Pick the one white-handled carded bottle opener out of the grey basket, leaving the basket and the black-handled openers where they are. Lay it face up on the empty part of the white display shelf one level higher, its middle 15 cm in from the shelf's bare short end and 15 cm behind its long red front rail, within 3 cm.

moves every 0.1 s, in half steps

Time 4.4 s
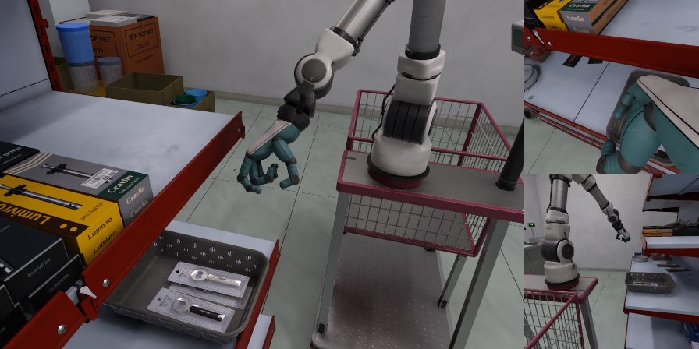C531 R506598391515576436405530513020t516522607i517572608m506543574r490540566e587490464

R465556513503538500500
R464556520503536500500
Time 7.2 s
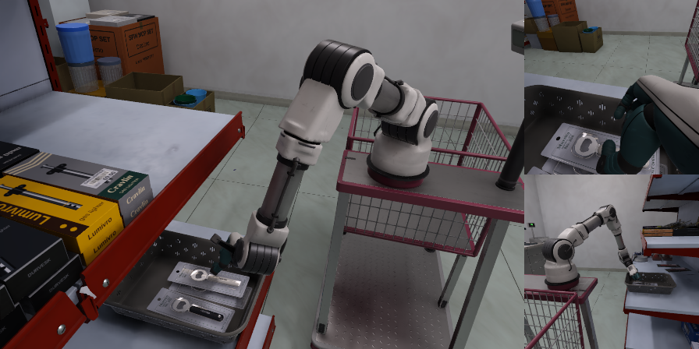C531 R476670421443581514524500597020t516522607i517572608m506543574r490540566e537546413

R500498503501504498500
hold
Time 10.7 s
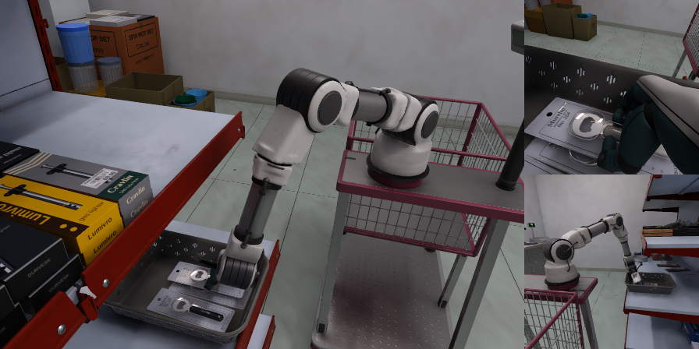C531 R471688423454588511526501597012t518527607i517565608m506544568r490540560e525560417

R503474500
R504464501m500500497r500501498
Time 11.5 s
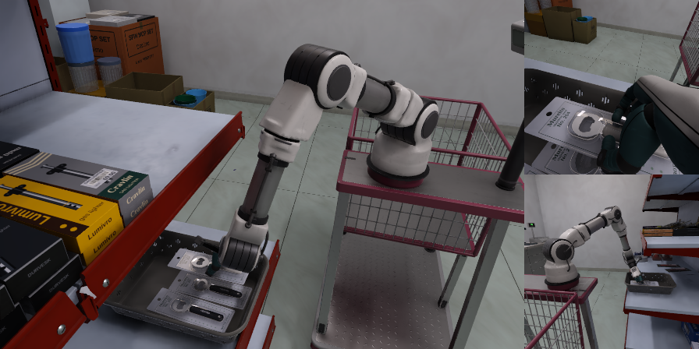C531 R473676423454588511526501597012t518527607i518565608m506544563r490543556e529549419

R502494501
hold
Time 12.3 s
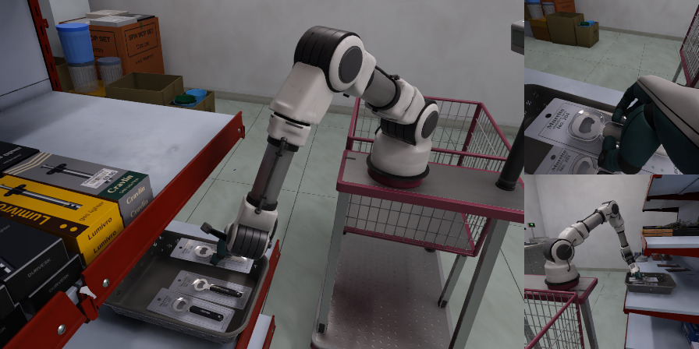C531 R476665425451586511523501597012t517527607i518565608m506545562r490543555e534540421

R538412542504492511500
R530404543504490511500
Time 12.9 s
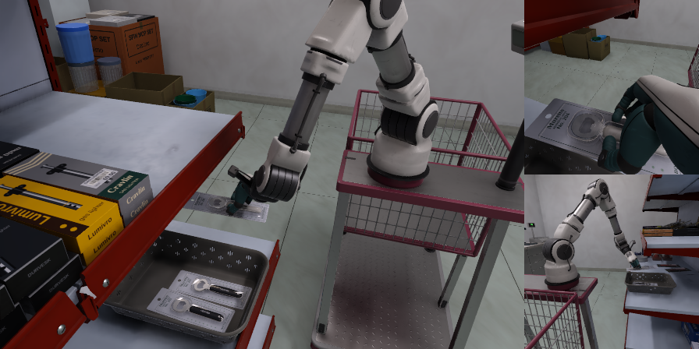C531 R484639438445583510515498599012t517527607i518565608m506545562r490543555e550514434

R539450586502504494500
R542454589502506494500
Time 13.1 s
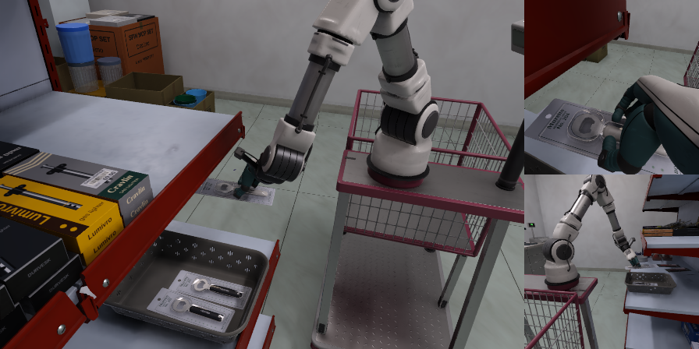C531 R489632450448585511516497599012t517527607i518565608m506545562r490543555e554508441

R541456588502506494500
R538456591502504494500
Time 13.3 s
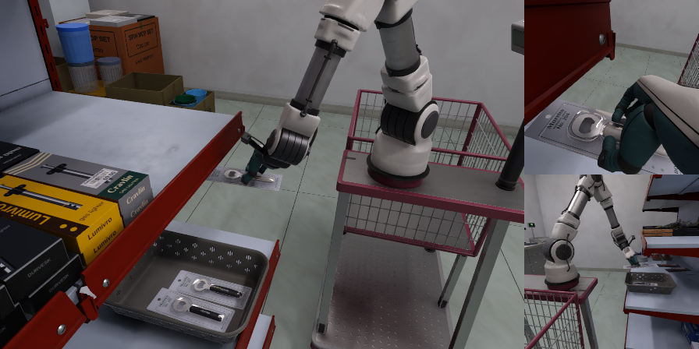C531 R493628460450586513518496598012t517527607i518565608m506545562r490543555e558504447

R536456594501504493500
R530452595502506494500
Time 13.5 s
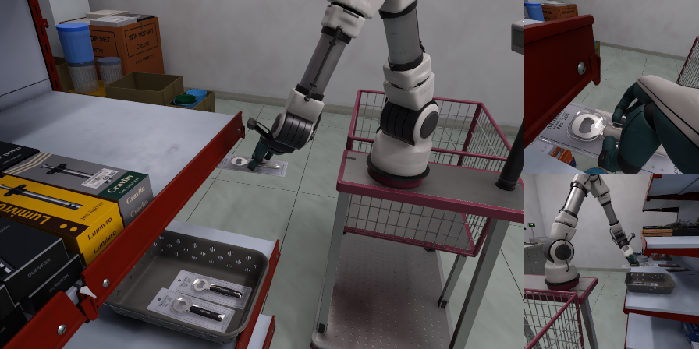C531 R497623470452587513519495598012t517527607i518565608m506545562r490543555e563499454

R524450592501504496500
R513444591500504497500
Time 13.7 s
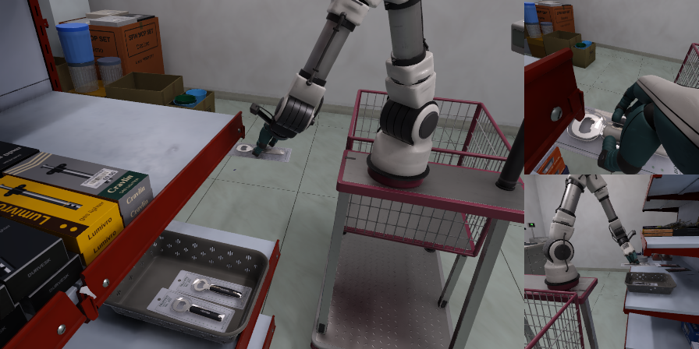C531 R500618480454588514521495598012t517527607i518565608m506545562r490543555e568495461

R499438586
R481432576502500501500t501508496
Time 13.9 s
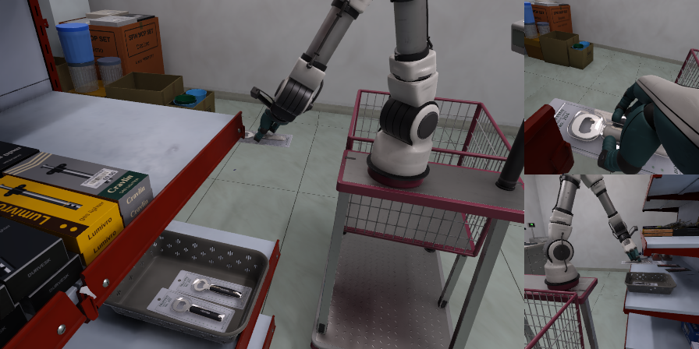C531 R499611490455588515522495598012t517527607i518565608m506545562r490543555e574492468

R462426564502500504500
R445424548501498506500
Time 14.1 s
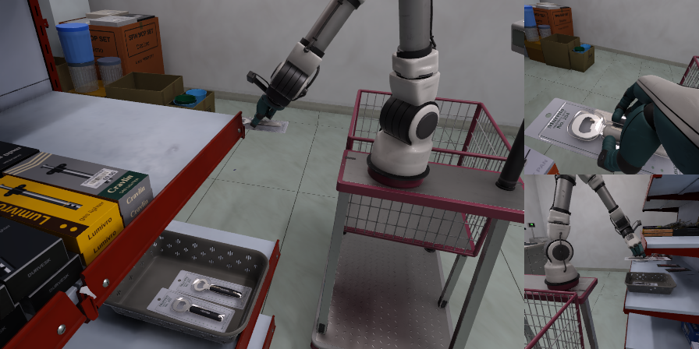C531 R495604497454588515521495598012t518527607i518565608m506545562r490543555e578491472

R434424535498496509500
R426428521500496510500
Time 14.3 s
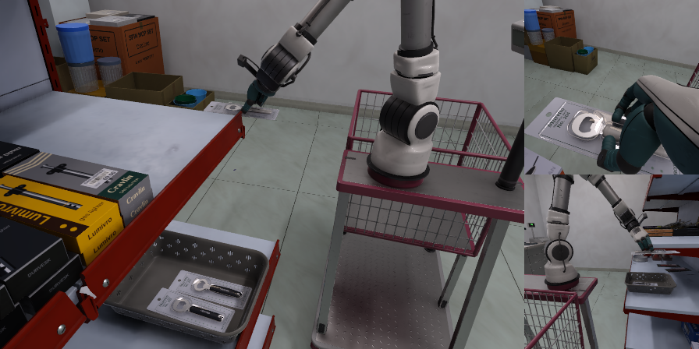C531 R488596501452586513520496598012t518527607i518565608m506545562r490543555e580490475

R423428508501496511500
R422432492500496513500
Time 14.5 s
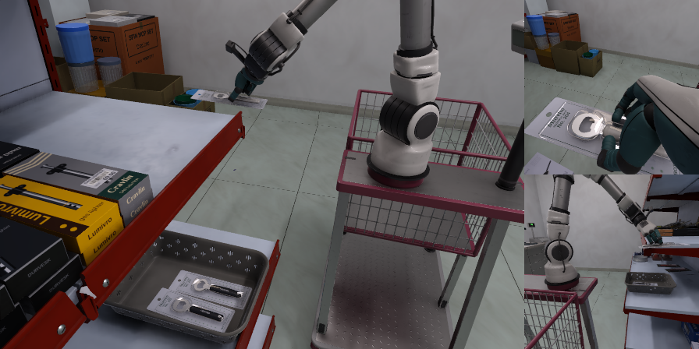C531 R479588501448585513519496598012t518527607i518565608m506545562r490543555e579490475

R424436477497496513500
R433444453499498512500
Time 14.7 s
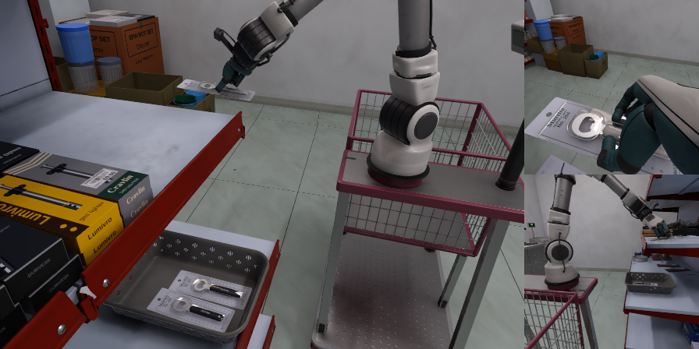C531 R470582499445582512518498598012t518527607i518565608m506545562r490543555e577491474

R445454431499500512500
R459472412498502509500
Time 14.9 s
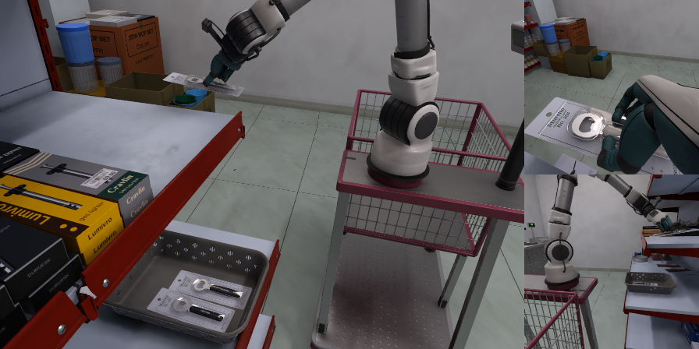C531 R464577492442580511518499598012t518527607i518565608m506545562r490543555e574492471

R471488401498506503500
R468502399497508495500
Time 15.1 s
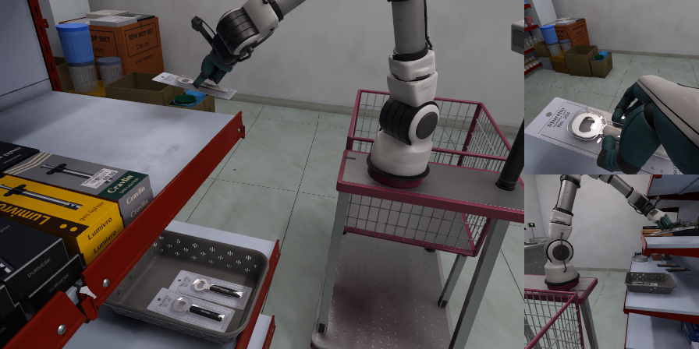C531 R460575481441580512520500598012t518527607i518565608m506545562r490543555e570494467

R459512410496510489500
R451520416495508486500
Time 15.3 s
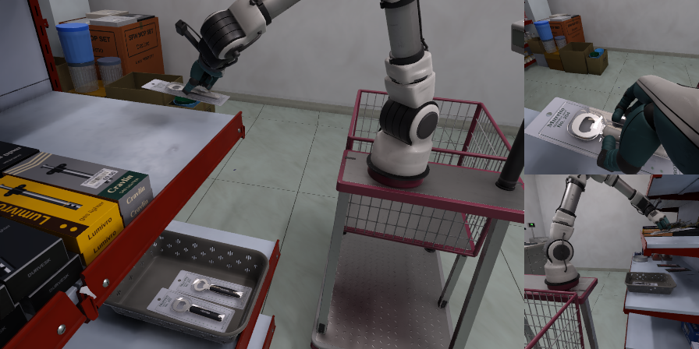C531 R455577471445582513524501597012t518527607i518565608m506545562r490543555e563497461

R451524426497506488500
R456524436496506492500
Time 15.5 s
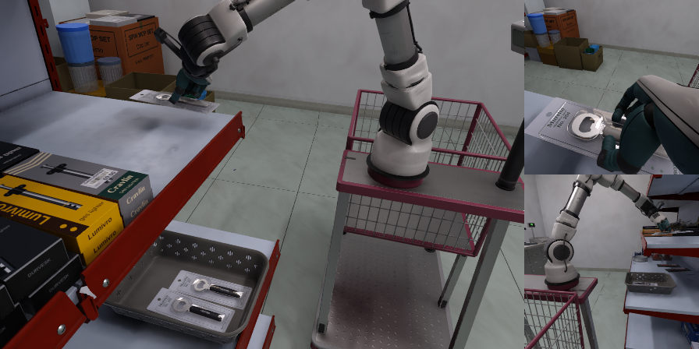C531 R450580462450585513526501597012t518527607i518565608m506545562r490543555e555502456

R465522444497504495500
R470522451
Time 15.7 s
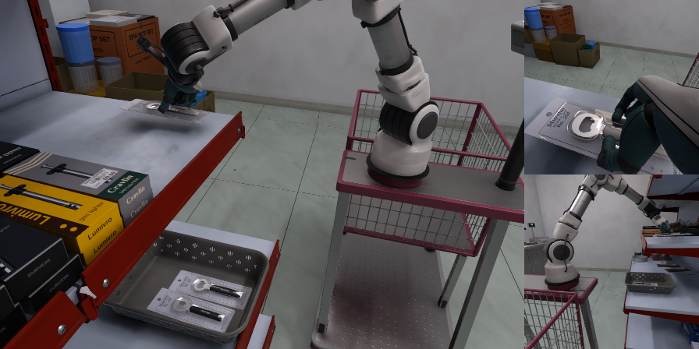C531 R445583455452587513528501596012t518527607i518565608m506545562r490543555e549507452

R476522459498500499500
R482520468
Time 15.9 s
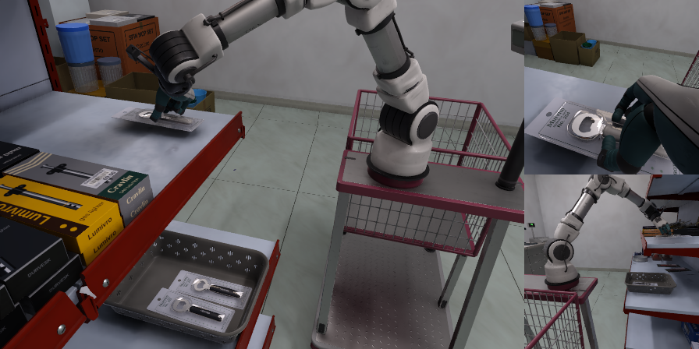C531 R442586451452587513528501596012t518527607i518565608m506545562r490543555e545510449

R487518477500500500500
R494518485
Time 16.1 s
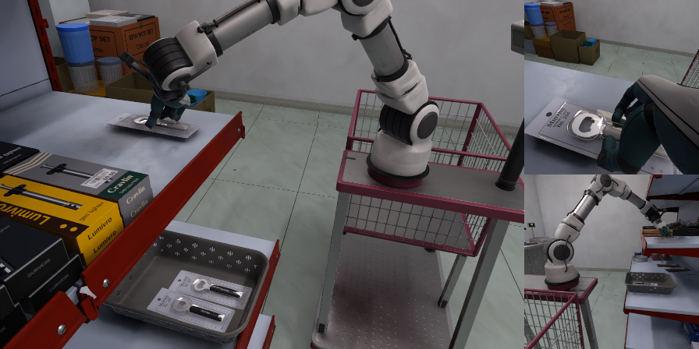C531 R441589448453587513528501596012t518527607i518565608m506545562r490543555e543513447

R498512493
R500506497
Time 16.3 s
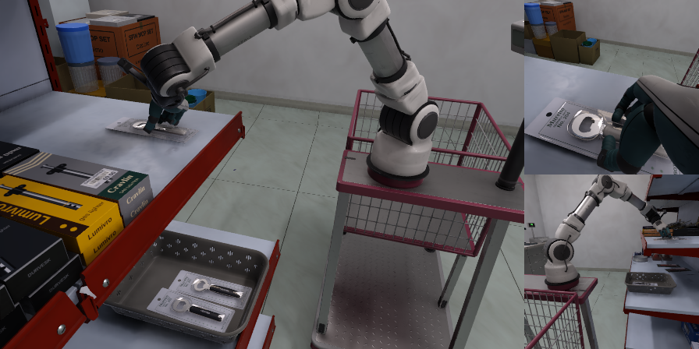C531 R440591447453587513528501596012t518527607i518565608m506545562r490543555e542514446

hold
hold
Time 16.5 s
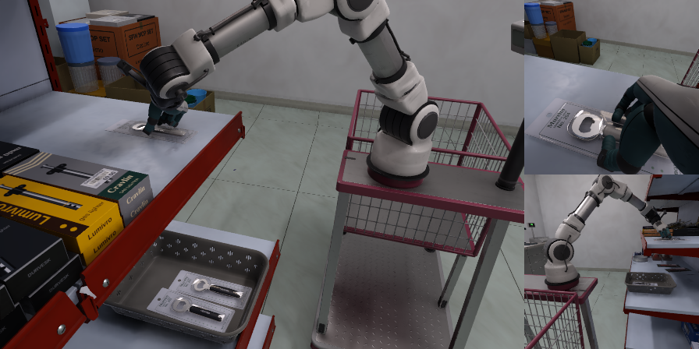C531 R440591446453587513528501596012t518527607i518565608m506545562r490543555e542514446

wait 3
R505496504
hold
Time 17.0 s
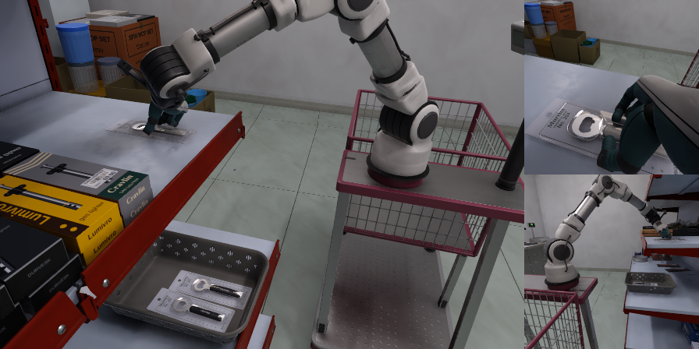C531 R440591447453587513528501596012t518527607i518565608m506545562r490543555e542514446

hold
hold
Rt500504498i500496498
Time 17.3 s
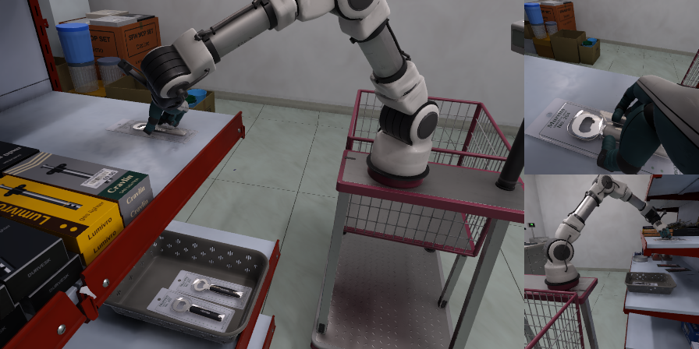C531 R440591447453587513528501596012t518527607i518565608m506545562r490543555e542514446

Rt501500500i500499500
Rt500498500i500502500
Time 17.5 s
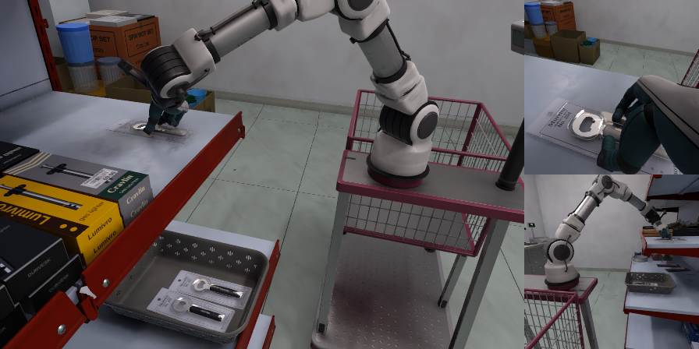C531 R440591447453587513528501596013t518527607i518565608m506545562r490543555e542514446

Rt499495500i500504500
Rt499496500i500505500m500500501r500499501
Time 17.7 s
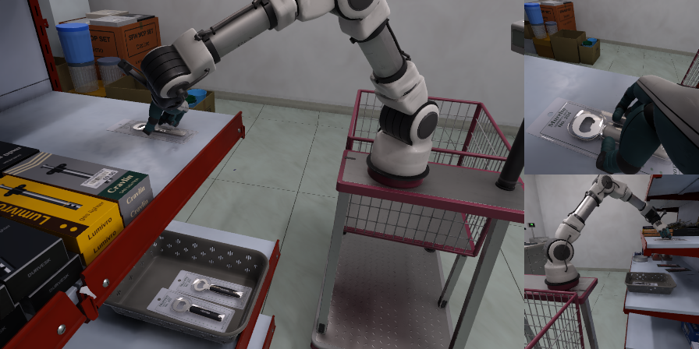C531 R440591447453587513528501596015t518525607i518567608m506545562r490543555e542514446

Rt499498500i499503500m500499506r500499505
Rm500499508r500498508
